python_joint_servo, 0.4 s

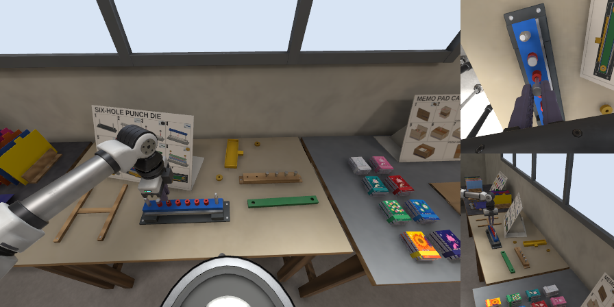R joints -97 98 85 128 80 89 58, 557 197 129, 0 0 -100, 100 0 0, 12. Torso joints 618. Base. Camera 251 -3 612, 71 -2 -71, -3 -100 0
arm.servo_j([-1.691, 1.707, 1.476, 2.239, 1.403, 1.555, 1.018])
arm.gripper.move(0.012)
torso.move(0.618)
base.move(0.000, 0.000, 0.000)

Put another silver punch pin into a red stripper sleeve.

arm.servo_j([-1.690, 1.685, 1.524, 2.248, 1.450, 1.530, 1.013])
arm.gripper.move(0.000)
